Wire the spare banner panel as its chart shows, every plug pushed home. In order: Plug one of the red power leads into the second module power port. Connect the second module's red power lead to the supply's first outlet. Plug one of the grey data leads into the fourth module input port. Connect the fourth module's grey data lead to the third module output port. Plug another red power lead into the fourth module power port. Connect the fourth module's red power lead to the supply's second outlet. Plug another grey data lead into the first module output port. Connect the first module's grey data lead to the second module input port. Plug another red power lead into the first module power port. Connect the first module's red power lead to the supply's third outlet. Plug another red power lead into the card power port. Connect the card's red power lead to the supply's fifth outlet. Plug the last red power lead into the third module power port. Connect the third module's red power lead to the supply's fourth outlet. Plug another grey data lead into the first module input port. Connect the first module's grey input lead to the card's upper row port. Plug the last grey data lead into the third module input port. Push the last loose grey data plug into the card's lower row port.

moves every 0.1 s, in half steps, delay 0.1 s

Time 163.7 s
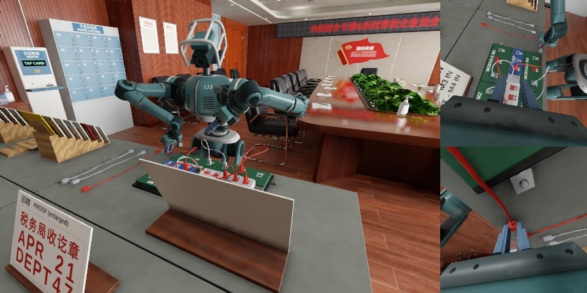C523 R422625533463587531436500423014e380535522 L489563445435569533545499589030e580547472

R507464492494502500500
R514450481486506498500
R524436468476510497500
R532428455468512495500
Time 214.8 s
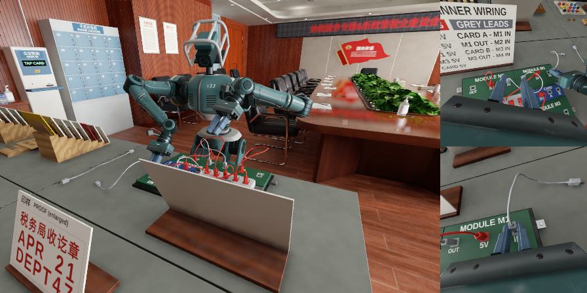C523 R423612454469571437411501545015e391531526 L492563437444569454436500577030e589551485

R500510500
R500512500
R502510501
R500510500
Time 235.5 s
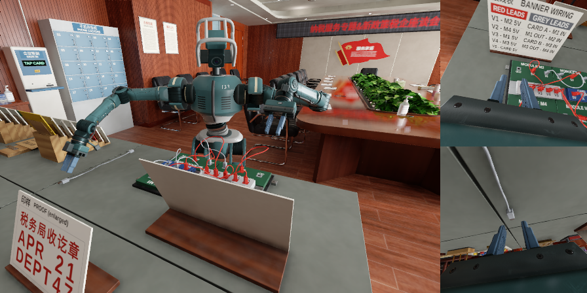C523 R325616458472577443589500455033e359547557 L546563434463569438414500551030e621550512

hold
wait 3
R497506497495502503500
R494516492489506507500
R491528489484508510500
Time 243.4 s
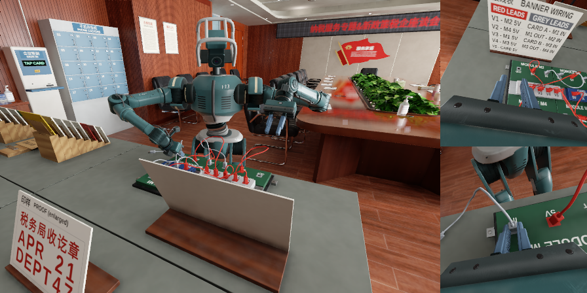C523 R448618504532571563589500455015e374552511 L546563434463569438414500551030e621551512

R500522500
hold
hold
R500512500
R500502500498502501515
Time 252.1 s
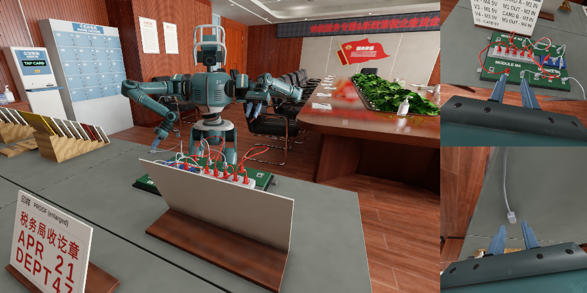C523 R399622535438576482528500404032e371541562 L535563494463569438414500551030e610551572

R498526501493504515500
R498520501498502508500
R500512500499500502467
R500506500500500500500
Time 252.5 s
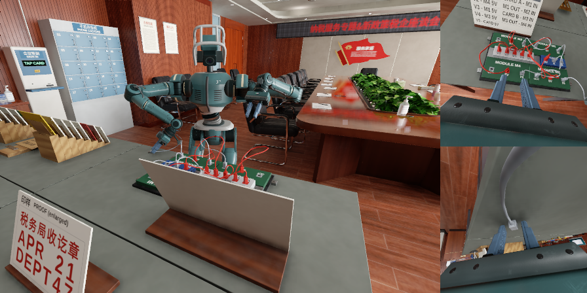C523 R399626536432571481527499404029e375545558 L535563494463569438414500551030e610551572

hold
hold
hold
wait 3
R500492500
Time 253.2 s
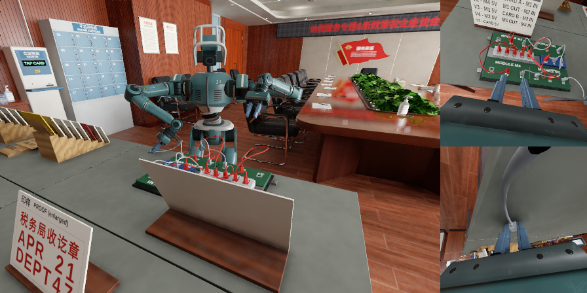C523 R399626536432571481527499404015e375545558 L535563494463569438414500551030e610551572

R501482498498502499500
R504466495490506497500
R507454490481514492500
R510442482469522486500
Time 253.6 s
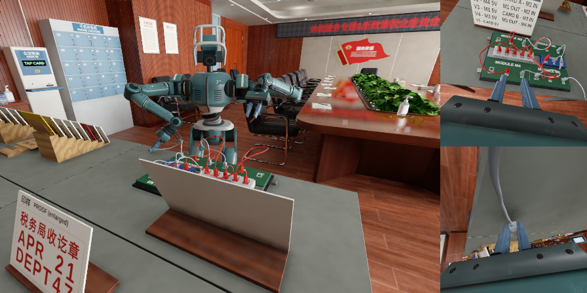C523 R399620535433571479522492403015e373542559 L535563494463569438414500551030e610551572

R514434475458532481500
R518432470450538479500e485472516
R521432465447540476500
R525436458445542473500
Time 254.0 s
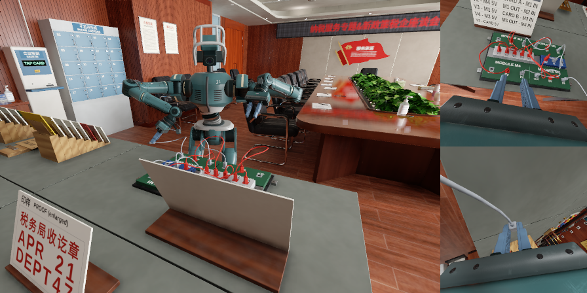C523 R403606529438573471493458409015e370537563 L535563494463569438414500551030e610551572

R528440454447542469500
R533446447447542467500
R534452441450542466500
R538460436450542464500
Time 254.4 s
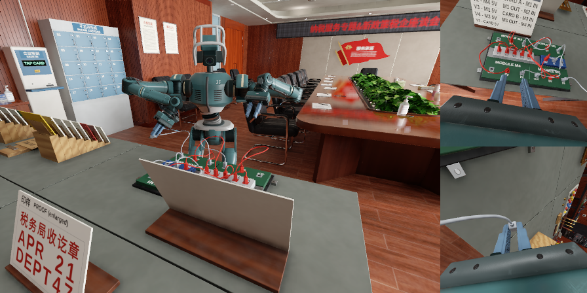C523 R410594518445574461456435438015e370536563 L535563494463569438414500551030e610551572

R541462433451544462500
R544462430451544460500
R547462428454542459500
R547462428456542458500
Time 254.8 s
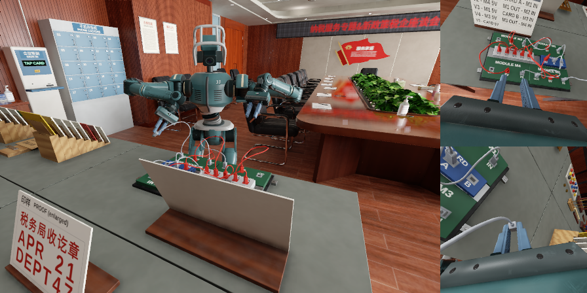C523 R419586504453574451424438480015e375537558 L535563494463569438414500551030e610551572

R544464430457542456500
R544464430458542454500e530502478
R544464430460542454500e532504476
R543466434464538454500
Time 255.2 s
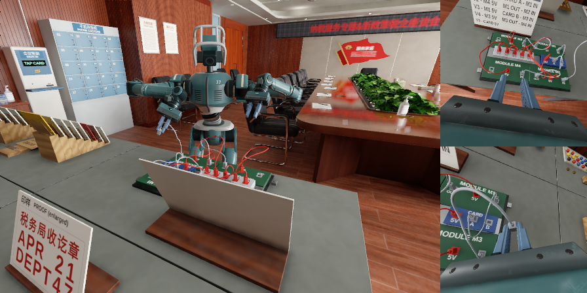C523 R428578489461572443408467521015e382538553 L535563494463570438414500551030e610551572

R539480441467534457500
R529506452475528465500
R521534467482520476500
R512566483489510486500
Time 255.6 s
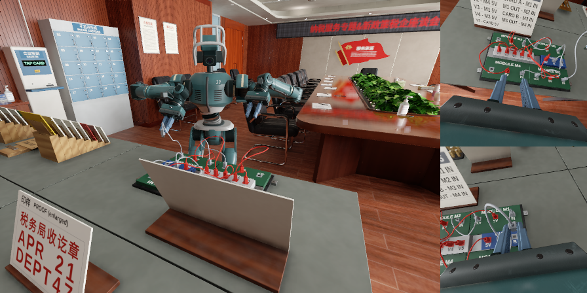C523 R435580478468571437410499544015e387543549 L535563494463569438414500551030e610551572

R504588495495504494500
R500598500
R500594500
R500580500
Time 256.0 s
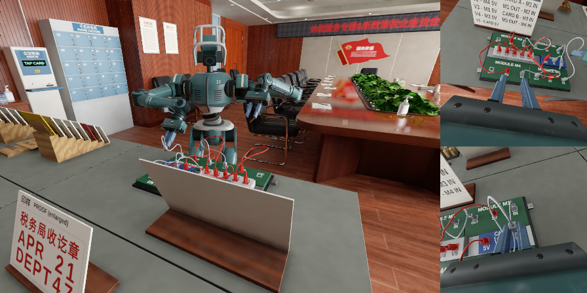C523 R435600478468570437411500545015e388554550 L535563494463569438414500551030e610551572

R501564502
R501542502e502512501
R499526502
hold
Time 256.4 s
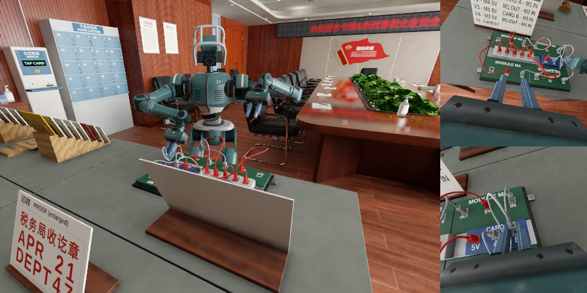C523 R435607478468570436411500545015e388557550 L535563494463570438414500551030e610551572

R500504500
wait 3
R499500502
R499504502
R499506502
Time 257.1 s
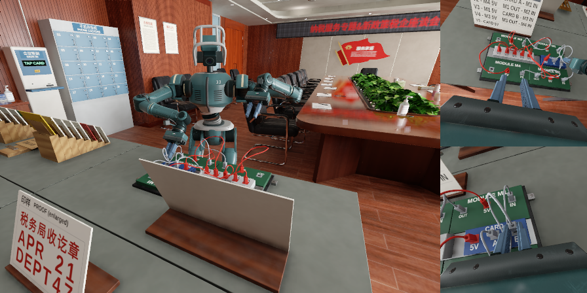C523 R435608478468570437411500545015e388558550 L535563494463569438414500551030e610551572

R500510500
R502510501
R500510500
R500510500
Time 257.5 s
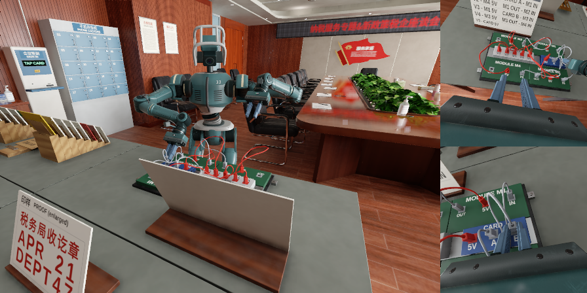C523 R435610478468570436411500545015e389559550 L535563494463569438414500551030e610551572

R498512499
R498514499
R498516499
R500516500
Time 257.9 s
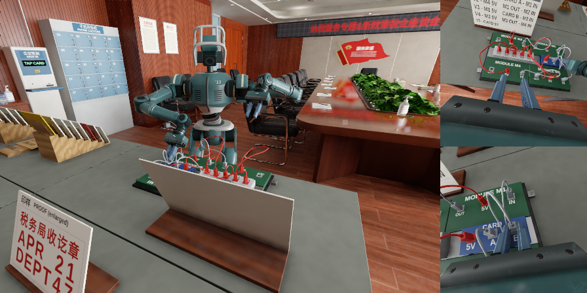C523 R435611478468570436411500545015e389560550 L535563494463569438414500551030e610551572

R498520499
R498522499
R498524499
R499526498
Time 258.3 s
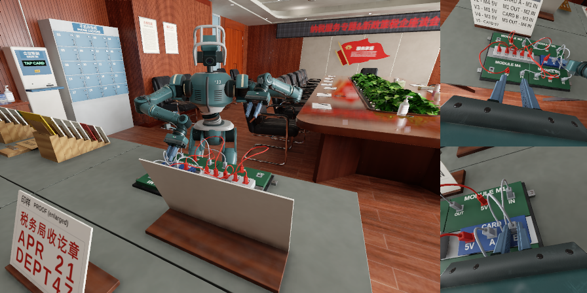C523 R435613478468570436411500545015e389561550 L535563494463569438414500551030e610551572

R499524498
R499526498
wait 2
R499514498
R499502498504498499515
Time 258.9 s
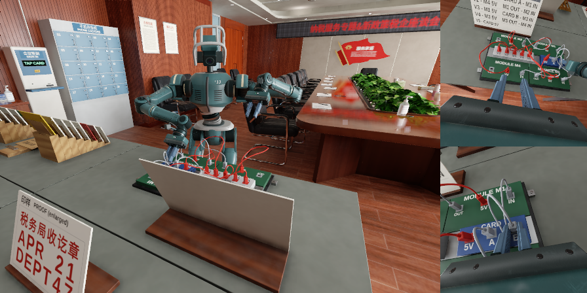C523 R435613478467569436411500545015e389561550 L535563494463569438414500551030e610551572

R501500498
R501498498
hold
R499498502
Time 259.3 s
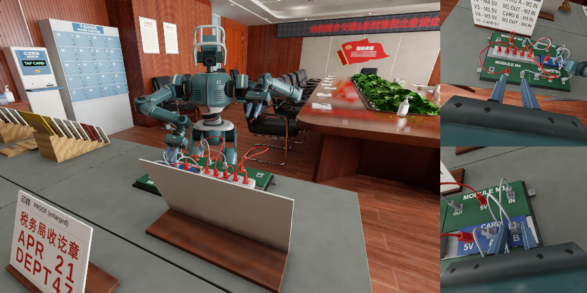C523 R435613478468570437411500545030e389560550 L535563494463569438414500551030e610551572

R502492507
R506482514
R515464526
R521448540
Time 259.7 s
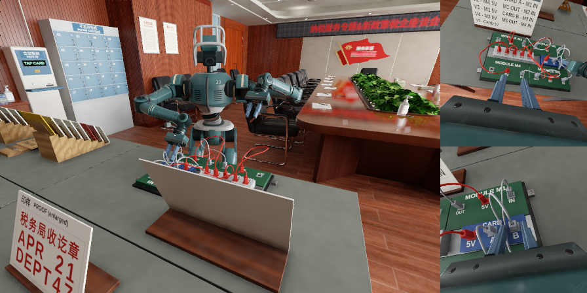C523 R437609481468570436411500545030e388559550 L535563494463569438414500551030e610551572

R526432552
R528420559
R528414567e504450493
R527412571e505428491
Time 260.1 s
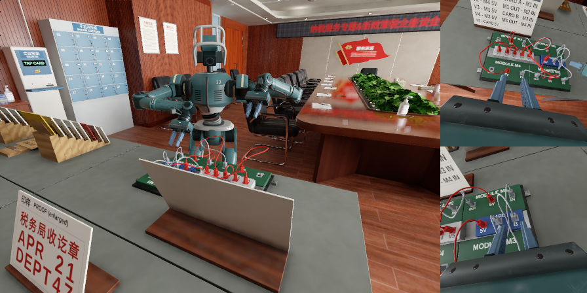C523 R443593493468570436410500545030e388551549 L535563494463569438414500551030e610551572

R522412572e507404496
R515412574e509386505
R510410576e510380516
R510412578e511378526
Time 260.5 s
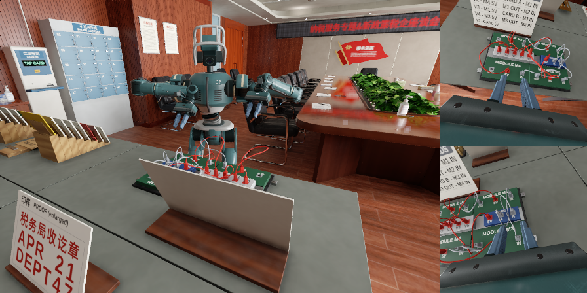C523 R446574509468570436410500544030e389530550 L535563494463570438414500551030e610551572

R510420572e512380535
R509430561e514388544
R506450543e513412541
R504466528e510440535
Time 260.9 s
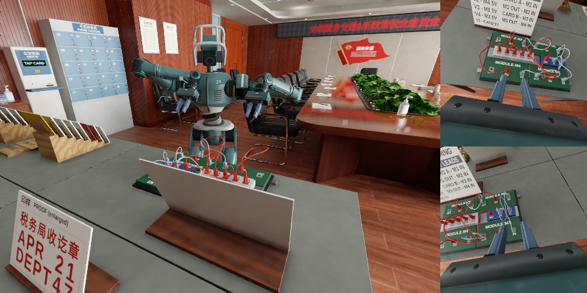C523 R448560522468570436410500544030e391507558 L535563494463569438414500551030e610551572

R500484513e505470518
R501496504
hold
hold
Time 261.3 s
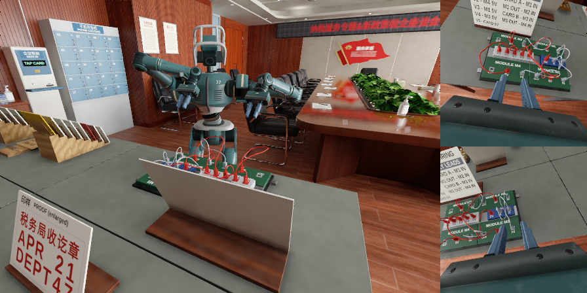C523 R448558524468570436410500545030e392504561 L535563494463569438414500551030e610551572

hold
hold
hold
hold
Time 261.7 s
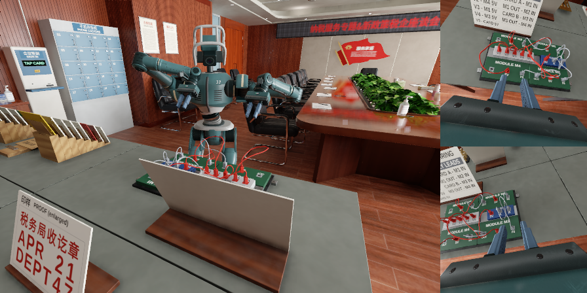C523 R448558524468570436410500545030e392504561 L535563494463569438414500551030e610551572

hold
hold
hold
hold
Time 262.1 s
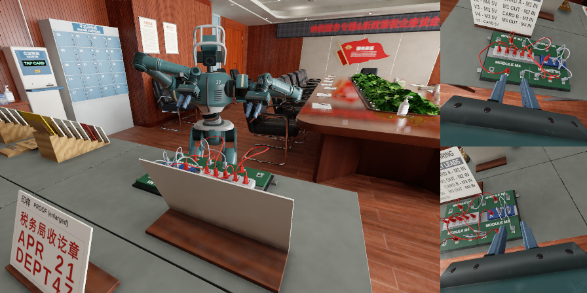C523 R448558524468570436410500545030e392504561 L535563494463569438414500551030e610551572

done
